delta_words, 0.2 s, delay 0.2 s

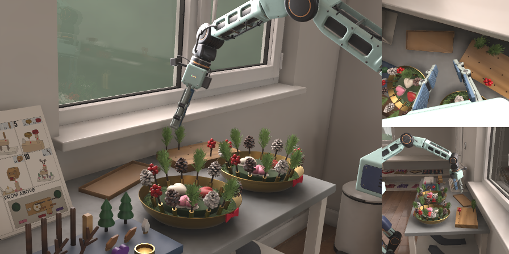R -19 414 1495, -32 95 -8, 13 13 98, 49. Base. Camera 596, 2 28 96, 100 -6 0

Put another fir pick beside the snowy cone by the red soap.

R right 13 down 10 away 96 tipaway 4 cw 5 tipleft 2 B500500500
